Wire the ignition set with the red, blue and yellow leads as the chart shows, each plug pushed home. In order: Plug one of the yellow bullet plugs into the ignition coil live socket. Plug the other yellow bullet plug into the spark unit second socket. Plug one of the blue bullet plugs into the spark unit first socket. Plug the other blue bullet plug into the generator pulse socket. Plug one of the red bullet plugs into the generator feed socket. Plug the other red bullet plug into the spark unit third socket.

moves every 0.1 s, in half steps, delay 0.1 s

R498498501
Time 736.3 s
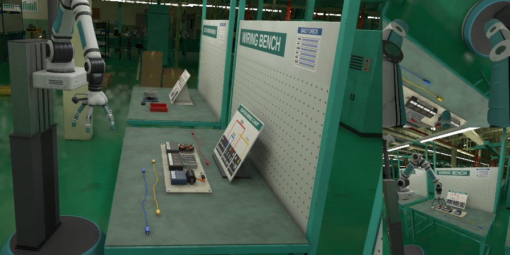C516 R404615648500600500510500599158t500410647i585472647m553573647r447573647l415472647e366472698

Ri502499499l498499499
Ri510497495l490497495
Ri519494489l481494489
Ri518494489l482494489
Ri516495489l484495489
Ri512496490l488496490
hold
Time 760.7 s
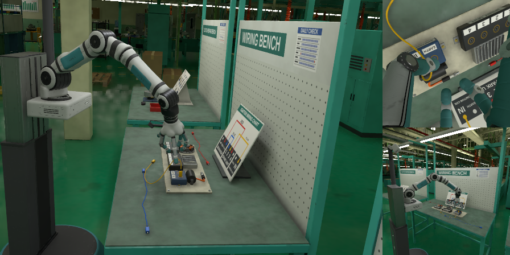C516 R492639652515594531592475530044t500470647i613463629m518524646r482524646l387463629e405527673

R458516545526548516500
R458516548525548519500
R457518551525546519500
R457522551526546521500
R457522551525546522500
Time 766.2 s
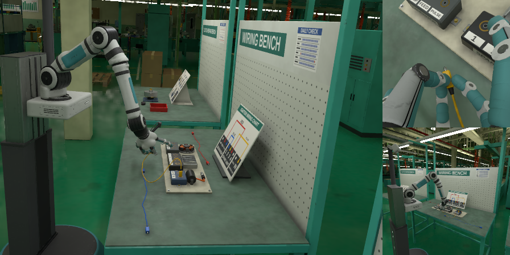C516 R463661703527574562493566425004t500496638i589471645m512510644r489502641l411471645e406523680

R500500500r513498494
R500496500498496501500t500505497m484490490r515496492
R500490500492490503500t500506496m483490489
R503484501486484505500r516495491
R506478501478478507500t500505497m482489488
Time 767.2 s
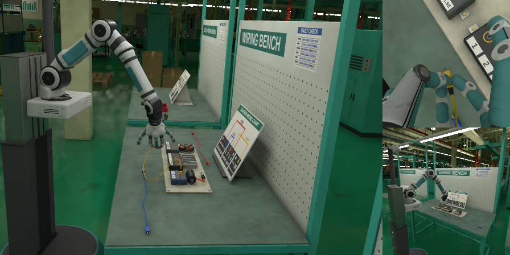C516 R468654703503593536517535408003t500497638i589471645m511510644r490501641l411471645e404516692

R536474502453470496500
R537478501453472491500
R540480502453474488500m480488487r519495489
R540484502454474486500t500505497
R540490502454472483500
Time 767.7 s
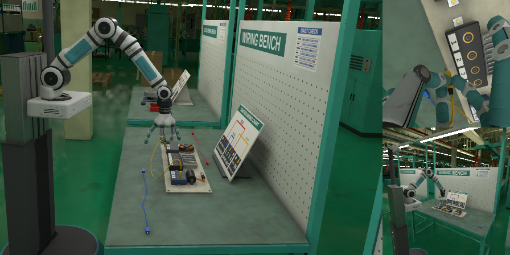C516 R479648702506600494543492410003t500498638i589471645m511511645r490501641l411471645e403513706

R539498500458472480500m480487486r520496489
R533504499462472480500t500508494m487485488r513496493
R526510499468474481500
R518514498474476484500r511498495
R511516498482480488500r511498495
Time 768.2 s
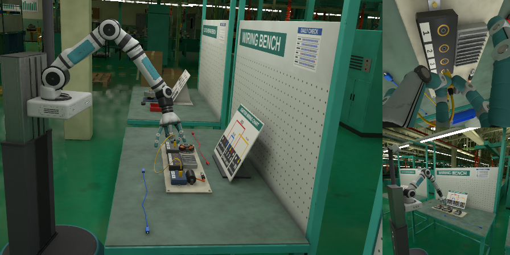C516 R490648702529589465559455433000t500500638i589471645m510510645r491498639l411471645e405515715

R503516498489484491500t500506496m488488490
R499514498493488493500m490490491r512498495
R496510498495492496500t500485510i512496493m502506504r501514507l488496493
Rt500489510i523492484m500503504r503511507l477493484
Rt500492509i522493485m499502503r505509506l478493485
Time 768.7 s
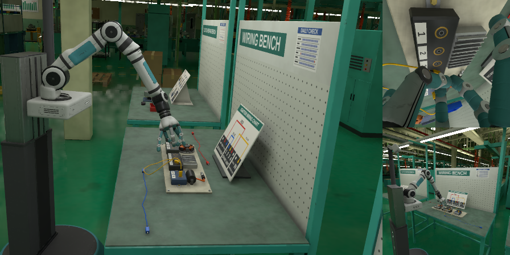C516 R492652702538584461563445445001t500498640i594469642m508508645r489501642l406469642e406518717

Rt500500503m497498501r505502502
Rt500502500m499499500r501500500
R499496498497494502500t500493500m501503500r498504500
R499494498493486505500t500489500m504506500r496507500
R496492498488476508500t500487500m505508500r494509500
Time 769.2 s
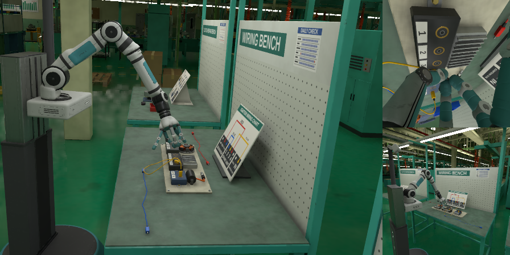C516 R492652702539583461565445448009t500489647i613463629m508510647r492510647l387463629e406518717

R495490496483468511500t500488500m507509500r493510500
R497488495481460515500t500488500m507510500r493510500
R497488495478456517500t500491500m506508500r494508500
R497488492475454517500
R497490492474452518500
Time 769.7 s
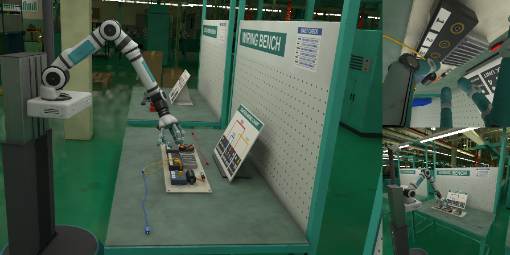C516 R491649701542582460585449484040t500471647i613463629m516522647r484522646l387463629e405516717

R496492491473452521500
R496492491473454521500
R495494489474454518500
R497496488474454518500
R495496486473456521500
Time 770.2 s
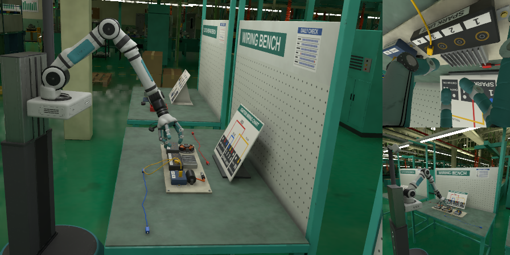C516 R491647699545580460588469536044t500470647i613463629m518524647r482524646l387463629e404515716

R495496486473456521500
R495498486473454521500
R497498488473454521500
R497500488472456519500
R495500486470456520500
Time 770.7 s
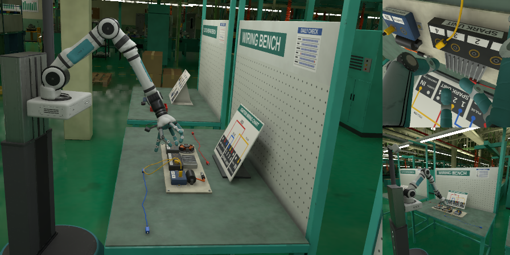C516 R491647695547578459566500575044t500470647i613463629m518524647r482524646l387463629e403514715

R495502486471456522500
R495502486473456521500
R495504486471456522500
R495504486471456522500
R497504488471456522500
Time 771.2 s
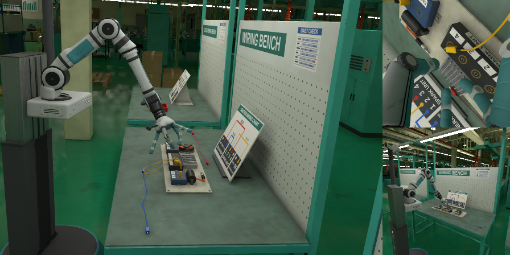C516 R490648692549576458526534591044t500470647i613463629m518524647r482524646l387463629e404515714

R497504488471456522500
R498504489471456522500
R498506489471456522500
R498506489470458520500
R499506491472458519500
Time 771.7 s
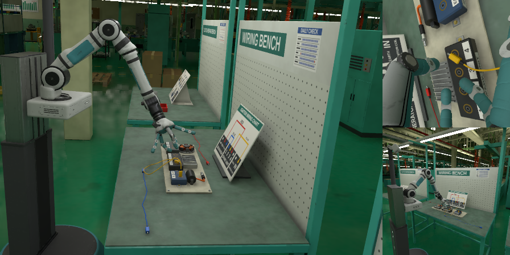C516 R490650689550575458478558578044t500470647i613463629m518524647r482524646l387463629e405516712

R500504493475460520500
R498504494478466517500
R498502497482472512500
R498502497487478509500
R498502497490486507500
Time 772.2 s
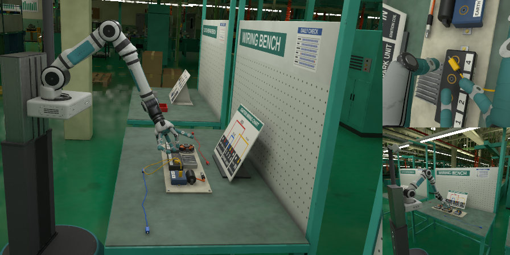C516 R490652688552574459446567552044t500470647i613463629m518524647r482524646l387463629e406517711

R499500498493492505500
R499498498497494502500
hold
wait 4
R498500497
hold
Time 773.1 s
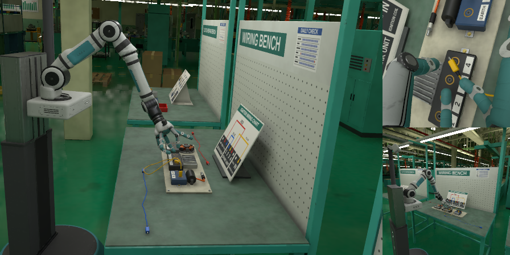C516 R490652688553574459441567545044t500470647i613463629m518524647r482524646l387463629e406517711

hold
R510506486
R521514474
R525522469500498500500
R521528474
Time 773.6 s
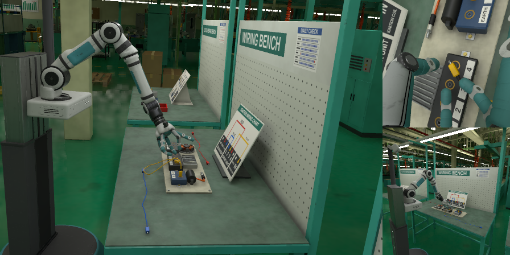C516 R493654685553574459441567545044t500470647i613463629m518524647r482524646l387463629e408519710

R514528481
R507526488502498499500
R501520494
R499510498t500502500m499498500r501499500
R497508499t500503499m498499500r501500500
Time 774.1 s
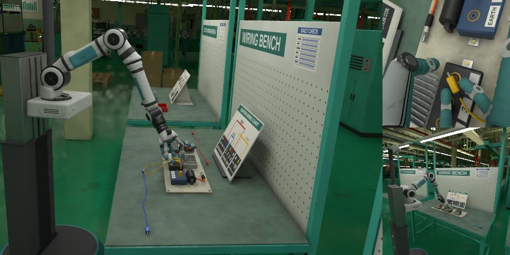C516 R497661681553574460440567544043t500470647i613463629m518523646r483523646l387463629e413526707

R496508501t500507498i498501502m496497499r503497499l502501502
Rt500512495i495502504m493494497r506494497l505502504
R494506499t500512495i493502506m493494496r507494497l507502506
R494504502t500513494i494502505m492492495r508492496l506502505
R494504502t500509495i494502505m493493495r507493496l506502505
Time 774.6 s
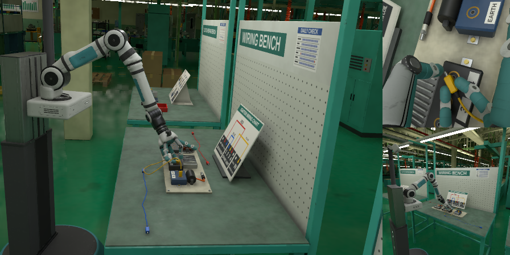C516 R496663681553575460440567544024t500482643i609465633m513515644r487516643l391465633e414527707

R496506501t500507496i494502505m493493496r508494496l506502505
R496506501t500504498i494502504m492495496r508495496l506502504
R496504501t500503500i494502504r508497497l506502504
R496504501m492498498l505502503
R496500501t500502500i494502503m492498498r508499498l506502504
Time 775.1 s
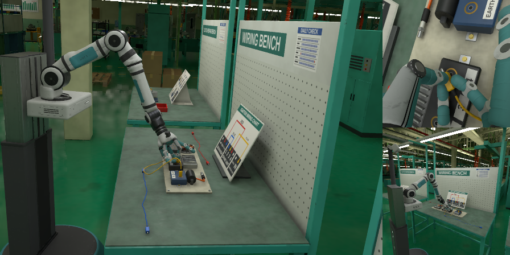C516 R495664682553575460440567545009t500492638i600468640m512507641r488507641l400468640e414527707

R496496501t500503499i495502503m491498498r509498498l506502503
R496486501t500504499i495502503m490497497
R497474499i495502503m489496496r510496496
R498458497i496501502m489495495r511495495l504501502
R498450497t500502499m488495494
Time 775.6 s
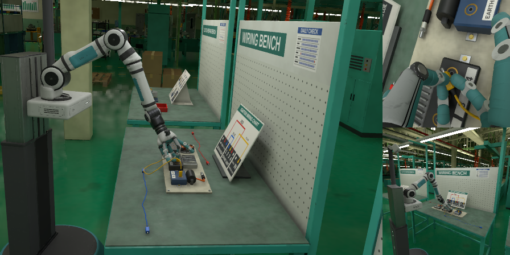C516 R495662682554574460440567544006t500495638i593470644m512507643r488507642l407470644e413525708

R499452498
R497462499i499500500r512496494
R497478499i499500500
R499492498
hold
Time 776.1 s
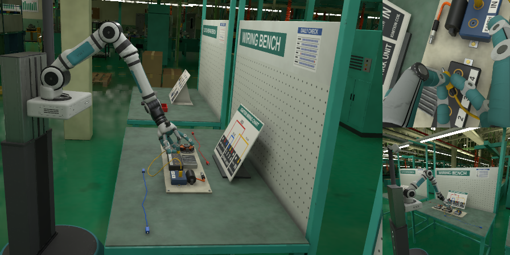C516 R495652682554574460440567544005t500495638i590471645m512506643r488506643l411471645e407518708

Rt500501500m488496494
R498496497500502500500t500504498m486494492r514494492
R499494498498506501500t500505497m485493491r515493491
R498492501497510502500
R498492504496516505500r516493491
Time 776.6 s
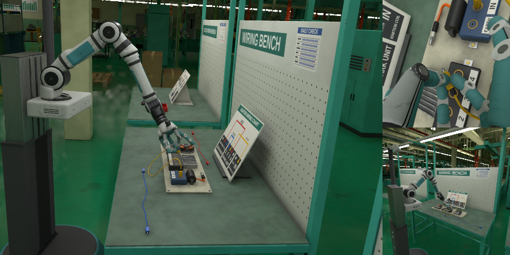C516 R495651682552574459441567545005t500496638i589471645m512506643r488506642l411471645e407518708

R499490506497522507500m484493490
R500490510501526509500
R499490516505528514500
R498492518511530517500r516493490
R497494521517532518500
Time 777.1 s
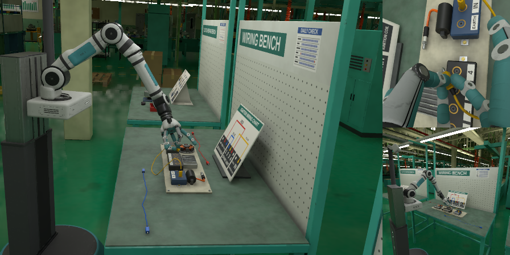C516 R495649685536578449446562557004t500497638i589471645m511506643r488506643l411471645e409520712

R497494521525532519500t500503498m483493490r517494490
R497496521531530520500
R497498521538526520500
R497500521544524518500
R497502517548524513500
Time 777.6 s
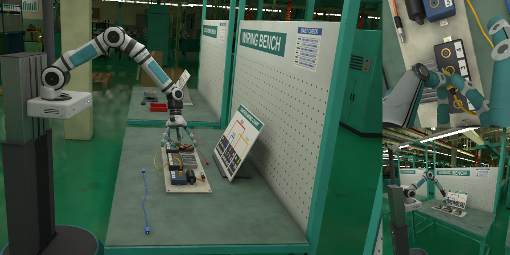C516 R494649691508593464457536583004t500497638i589471645m511506643r488506642l411471645e412523711

R496504512550522512500r518494490
R497504509550518509500m482493490
R497506507551516507500
R498508504553518503500t500502499m482493489
R497508502552518501500
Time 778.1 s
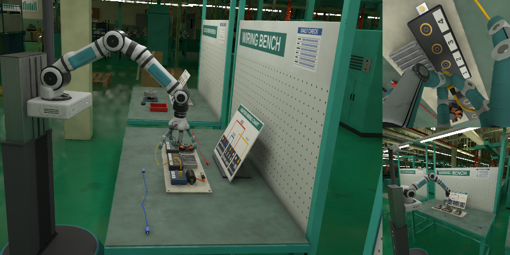C516 R493650697494599508472490596004t500497638i589471645m511506643r488506643l411471645e414528700

R494508499546514500500m481494489
R495506496539512497500r519494490
R497506495531512496500
R495504496522510497500r519494489
R496504498515506497500
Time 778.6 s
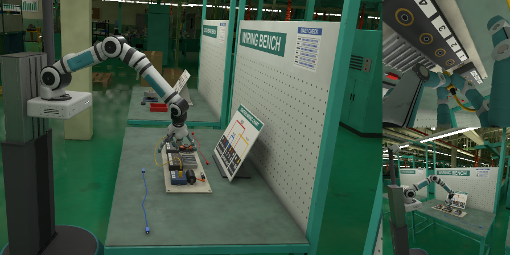C516 R493652699499588547484454587004t500497638i589471645m511506643r488506643l411471645e416534689

R496502498511504498500m481494488r520494489
Rt500507496m487491492r513492492
hold
hold
Rm486491490r514491491
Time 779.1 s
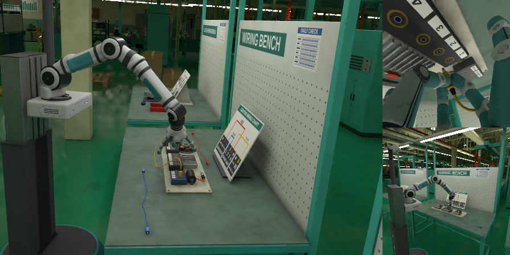C516 R493653699502584554486447584003t500498638i589471645m512505643r488506643l411471645e416535687

R499500498t500507496m485491490
R499510498
R496520498m485490490
R496526498t500507495r515490490
R498526497
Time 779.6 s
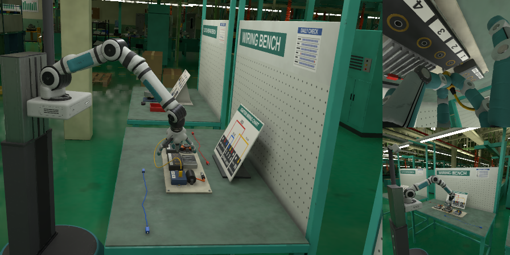C516 R493655699502584554486447584003t500499638i589471645m512505644r488506644l411471645e417537686

R497522499
R497516499
R499510498
R499506498
R497506499
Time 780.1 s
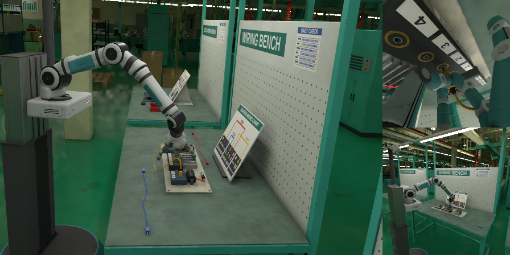C516 R493661698502584554486447584002t500499638i589471645m512505644r488506644l411471645e418541686

R499506498r515490490
R501506497
R501508497
R501508497m484490489
R501508497
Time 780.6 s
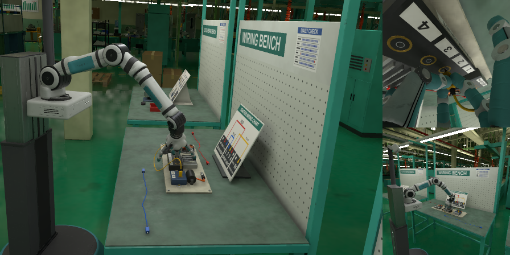C516 R493662698502584554486447583001t500500637i589471645m512505644r488506644l411471645e419542685

hold
R500506500
hold
hold
R499500498493500500500m485490490
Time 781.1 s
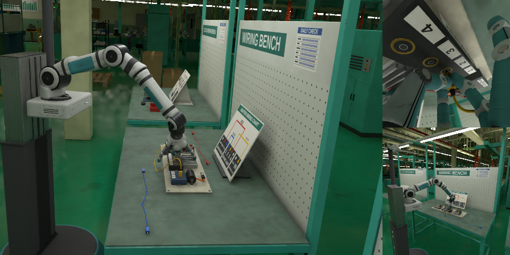C516 R494663697502584554486447583002t500500637i589471645m512505644r488505644l411471645e419543685

R499496498487500502500t500497501i506498497m490496494r510496494l496498498
R498494501481500501500t500483507i516495491m499508500r501508500l485495491
R498494501478502500500t500474509i517495489m505517503r495517503
R499496498477502501500t500475508i516495488m506518503r494518503l481494486
R498496497475500502500i510497492m506516502r494516502l488496490
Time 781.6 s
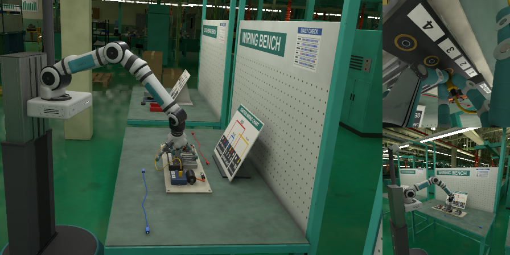C516 R494663697501590543487457590017t500486643i602467638m514511645r487512645l400468640e418539689

R499496498475500502500i507497494m503509501r497507501l491497492
R501496497477500501500t500497500i504499497m500503500r499502500
R499496496477500501500m499499500r501499500
R498496494475500502500i501500499
R499494496477502501500
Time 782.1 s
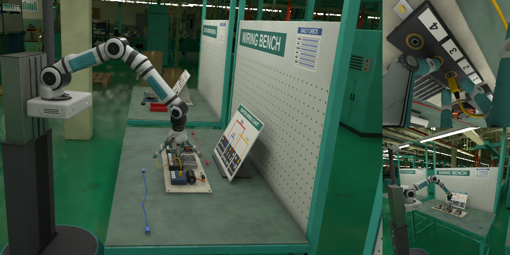C516 R494662695500598522488478597044t500471646i612464630m518525647r482525647l388464629e418535695

R499494496478502500500r500499500
R499496496
R498498497496500501500i502499498
R497498502
R497498514
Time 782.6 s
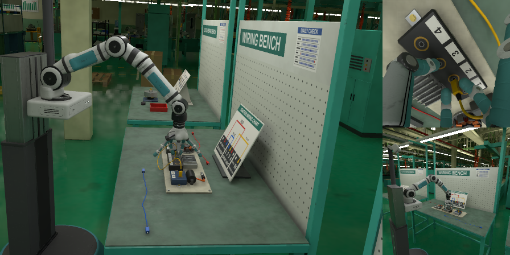C516 R494662694499600507489493599043t500471646i611464631m517524647r483524647l388464629e417533699

R496496522i501500499
R495496528t500501500m499499500r501499500
R494498523m499499499r501498499l500500501
R496498515t500505498i499500501m497496498r503496498l501500502
Rt500499500i501499499m499500500r501500500l500500501
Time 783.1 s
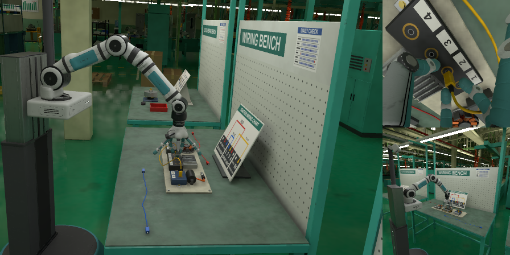C516 R494662700499600507489493599041t500472646i612464631m517523646r483523646l387464629e417532702

Rt500503499i501500499m498498499r502498499l502500502
Rt500498501i502499498m501501501r499501501l500500499
R497498499t500503501m499498501r501498501
Rm499498501r501498501
Rt500504501m498497501r502497501
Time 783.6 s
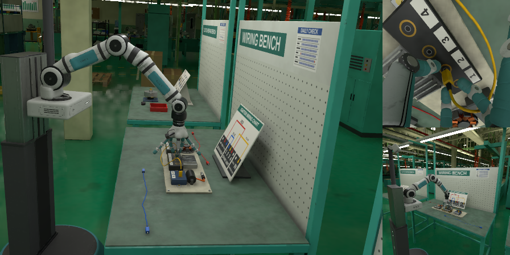C516 R494661701499600507489493599037t500473646i613463629m516521646r484521646l389464631e417532702

Rt500505500m497496500r503496500
Rt500505500m497496500r503496500
Rt500505500m496496500r503495500
Rt500505500m497496500r503496500
Rt500505500m497496500r503495500
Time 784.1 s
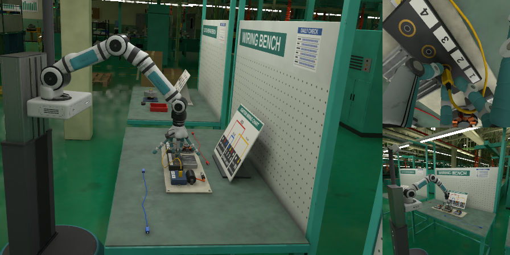C516 R494661701499600507489493599024t500480647i613463629m512516647r488516647l391465633e417532702

Rt500505500m497495500r504495500
Rt500505500m496495500r504495500
Rt500505500m496495499r501499499
Rt500506497m496495497r504494497l496499496
Rt500516490i497501503m491488491r510487491l499500499
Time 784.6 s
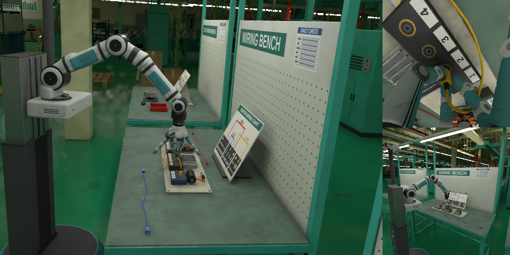C516 R494661701499600507489493599013t500486648i613463629m509512648r491512648l391465633e417532702

Rt500524484i494502506m486481486r515480486l502500501
Rt500525482i493503506m486480484r515480484l504501504
Rt500525483i493503506l505501504
R498502497i494502505m487481485
R498506494i494502505l503501502
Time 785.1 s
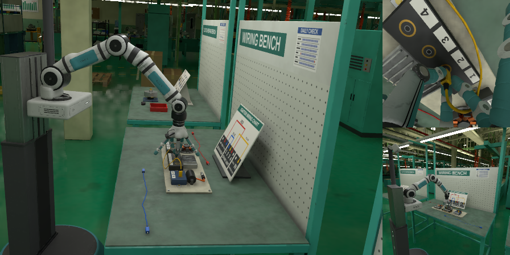C516 R494662701499600507489493599009t500488647i606466635m507510647r493510647l396466637e417532702

R497512495i494502504l503501502
R495518496
R495522496i499500501l503501502
R494524495i496501502l503501502
hold
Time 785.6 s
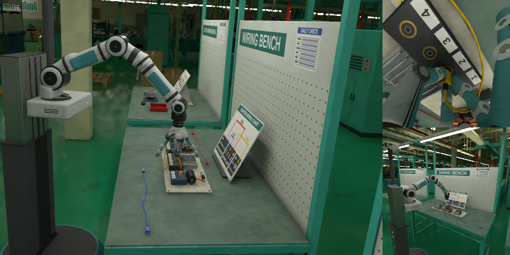C516 R494663700499600507489493599009t500488647i599468640m506510646r494510647l400467640e418533702

R495516496
Ri497501502l502501501
Ri496501502
R495514496t500524484r512480486
R497508495t500517489i503499498m491486490r508485490l496499497
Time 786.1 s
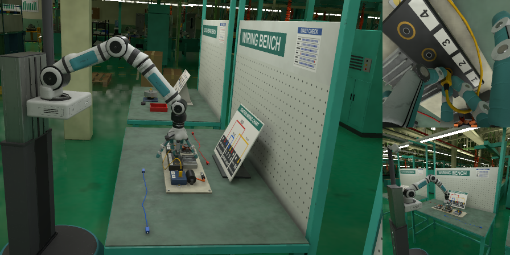C516 R494664700499600507489493599009t500488646i594469643m507510646r494511646l404469642e418534702

R498502497t500507496i512496492m497494496r503493496l489496492
R498498497t500495500i517494488m503503500r496502500l485495488
R498494497t500498500i517495487m501500500r498500500
R498488497t500495500i511497491m503503500r495503500l491497493
R498480497t500498500i506498495m502501499r497501499
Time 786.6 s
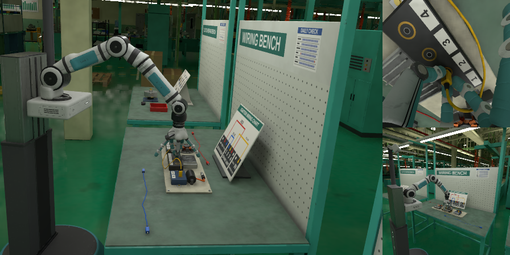C516 R494663700499600507489493599015t500485646i607465634m508513647r492513647l392465633e418533702

R496468498t500495500m504504499r495504499
R496456498t500493500m506507499r496506500
R499440498t500491500m507509500r495508500
R499430498t500490500m506509500r495508500
R497424499m504506501r496506500
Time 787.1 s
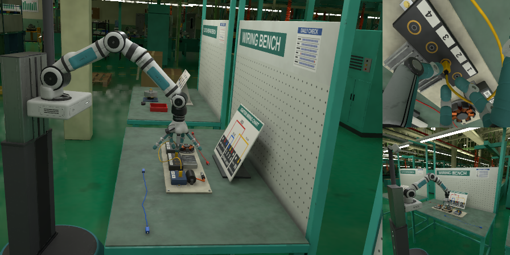C516 R494653700499600507489493599030t500477646i613463629m514519646r486518646l387463629e414527702

R497426495498498501500
R496444481491492497500
R493466461481486494500
R488482433478488493500
R485490411479494495500
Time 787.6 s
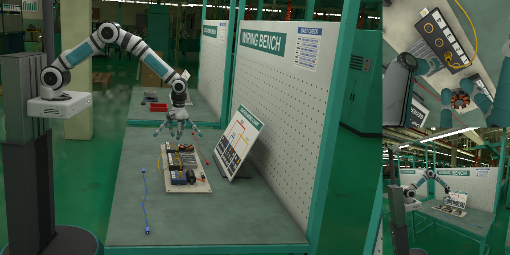C516 R493637696501600499483501599044t500470646i613463629m518524647r482524646l387463629e407518703

R486498401483498497500
R486502401486502497500
R484506402486504497500
R484506402486504497500
R486506401487504499500
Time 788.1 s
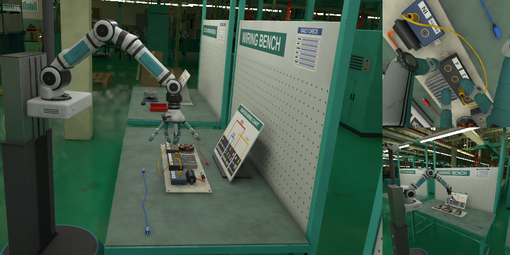C516 R490637669505599484482516597044t500470646i613463629m518525647r482524646l387463629e405516695

R486508401489504498500
R485512404489504498500
R485510404489506498500
R485510404489506498500
R485512404489506498500
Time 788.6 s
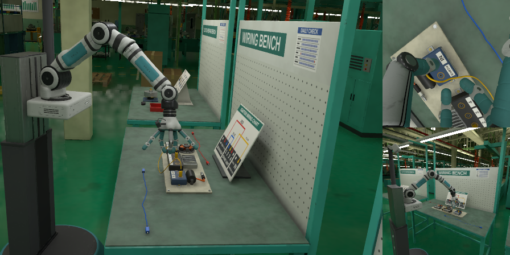C516 R486640642505596474486527595044t500470646i613463629m518525647r482524646l387463629e405519685

R485514404489504498500
R485514404489504498500
R488514404489504498500
R486514405489504498500
R485516404488504496500
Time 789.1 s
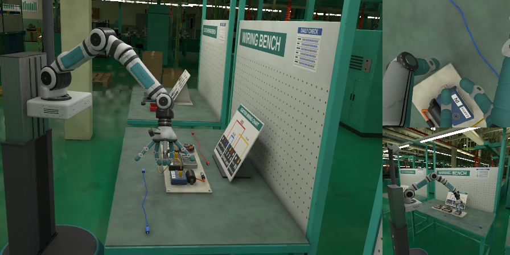C516 R483644615505593465491536593044t500470646i613463629m518525647r482524646l387463629e405526675

R485516404488504496500
R486516405488502496500
R487518407488502496500
R486520405486502497500
R486520405486500497500
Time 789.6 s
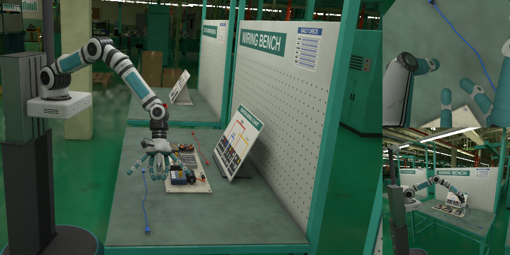C516 R480649587507589455495545589044t500470646i613463629m518525647r482524646l387463629e405536663

R487520407486498497500
R487522407483498497500
R487526410482496498500
R487528414480494499500
R491526426481490501500
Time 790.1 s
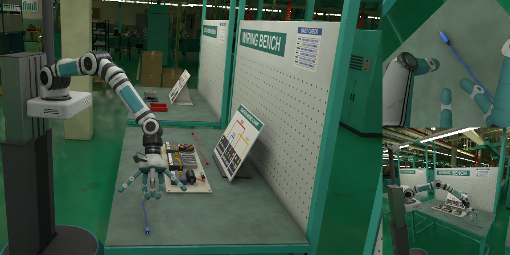C516 R476656561508582444494557582044t500470646i613463629m518525647r482524646l387463629e405551653

R492526442484490501500
R498520465487490502500
R499512484492492503500
R501502497496494501500
hold
